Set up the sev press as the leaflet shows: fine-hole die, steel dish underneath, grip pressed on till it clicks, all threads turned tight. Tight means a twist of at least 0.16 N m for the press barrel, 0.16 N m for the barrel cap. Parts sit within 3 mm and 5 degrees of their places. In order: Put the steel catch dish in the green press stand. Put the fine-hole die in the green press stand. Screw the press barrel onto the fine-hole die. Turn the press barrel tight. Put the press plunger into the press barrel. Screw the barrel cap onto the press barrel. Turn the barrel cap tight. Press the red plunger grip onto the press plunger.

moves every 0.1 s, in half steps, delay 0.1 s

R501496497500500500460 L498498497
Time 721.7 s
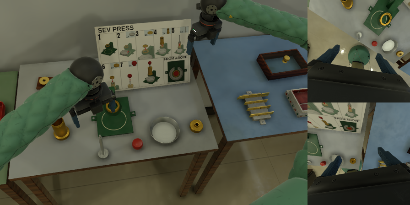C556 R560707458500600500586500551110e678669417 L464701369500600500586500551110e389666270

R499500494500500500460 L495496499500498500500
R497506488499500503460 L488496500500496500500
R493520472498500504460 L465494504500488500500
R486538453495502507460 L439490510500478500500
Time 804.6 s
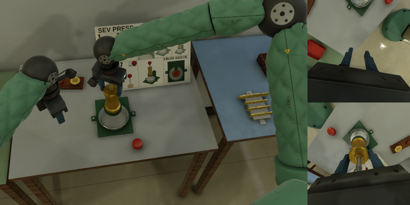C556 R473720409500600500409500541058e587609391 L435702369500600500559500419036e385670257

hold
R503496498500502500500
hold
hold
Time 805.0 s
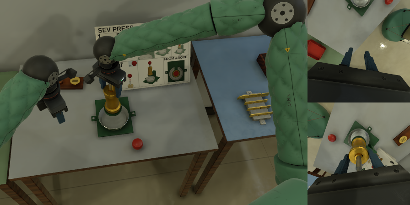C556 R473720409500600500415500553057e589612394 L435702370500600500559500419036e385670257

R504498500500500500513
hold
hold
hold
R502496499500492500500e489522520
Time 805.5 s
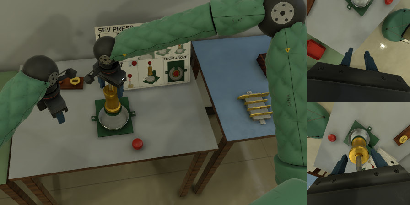C556 R473720409500600500415500553070e589612394 L435702370500600500559500419036e385670257

R502496499500464500500e506554554
R503496501500432500500
R504500502500410500500
R502498499500398500500
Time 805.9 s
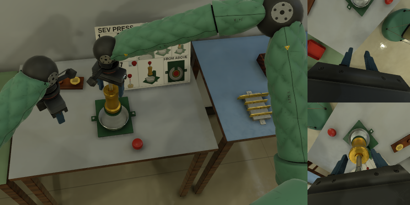C556 R473720409500600500404500529070e592619401 L435702370500600500559500419036e385670257

R503498498500390500500
R503496498500392500500
R502496499500390500500e499558538
R502498499498390501500
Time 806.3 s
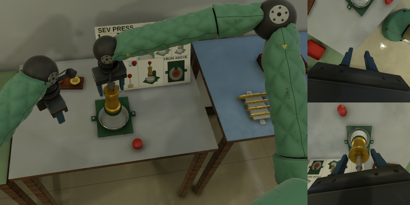C556 R473720409500600500413500451070e595630411 L435702370500600500559500419036e385670256

R502498499498390501500e498556532
R504498500500392500500
R503496498501390502500
R502498499500392500500e494550525
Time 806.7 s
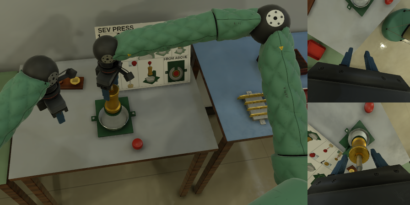C556 R473720409500600500478500402070e597640417 L435702370500600500559500419036e385670256

R502498499500390500500
R502498499500390500500e492548521
R504498500500392500500
R503498498500390500500e491546519
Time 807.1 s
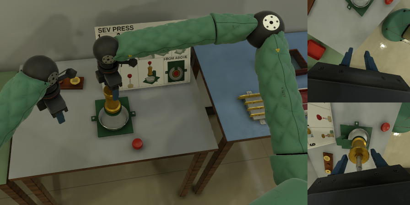C556 R473720409500600500556500417070e598649422 L435702370500600500559500419036e385670256

R502498499500392500500
R502498499500392500500e487542514
R503498501500390500500
R503496498500392500500e488538512
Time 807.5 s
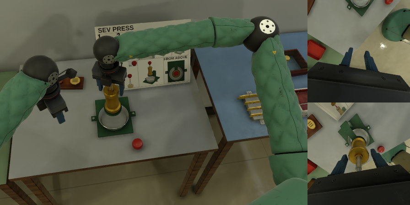C556 R473720409500600500599500487070e598657425 L435702370500600500559500419036e385670256

R503496498500390500500
R502496499500392500500
R503498501499402498500e486534508
R503498501500418500500
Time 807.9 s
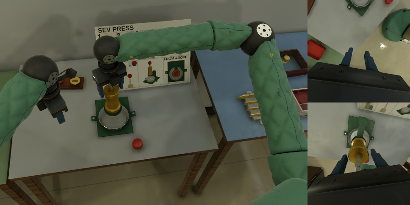C556 R473719409500600500577500563070e598664428 L435702370500600500559500419036e385670256

R503498498500452500500
hold
hold
hold
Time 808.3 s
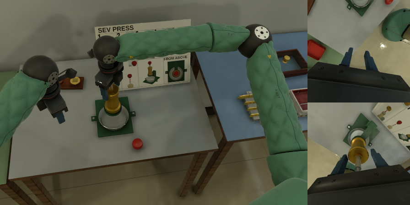C556 R473720409500600500547500588070e598667428 L435702370500600500559500419036e385670256

R502496499500500500460
R502496499500500500460
R502498499500500500460
R504498500500500500460
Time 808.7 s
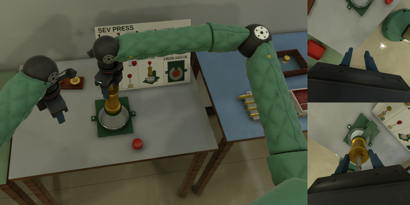C556 R473720409500600500547500588057e598667428 L435702370500600500559500419036e385670256

R504498500500500500490
R504498500500500500490
R504498500500518500490
R503498501500552500500e494492497
R503500501500582500500
R504500500500598500500
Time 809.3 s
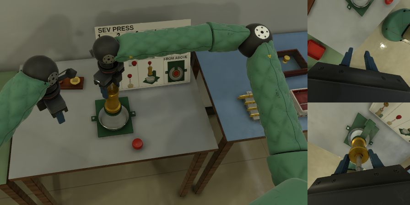C556 R473720409500600500562500578057e598665428 L435702370500600500559500419036e385670256

R504500500500608500500e492478491
R504498500500610500500
R503498501502612499500
R503498501502612499500e488474488
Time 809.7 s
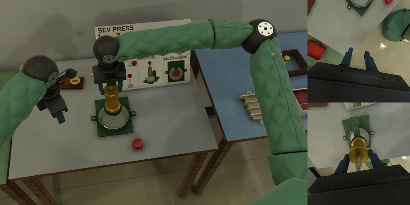C556 R473720409500600499599500513057e598659426 L435702370500600500559500419036e385670256

R504498500502608499500
R504498500502610499500e487472486
R504498500500610500500
R504498500500612500500e486470485
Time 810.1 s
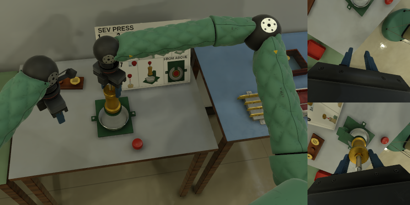C556 R473720409500600500576500435057e598652423 L435702370500600500559500419036e385670256

R504498500502610499500
R503498501501610497500e482466481
R503498501500612500500
R503498501500610500500
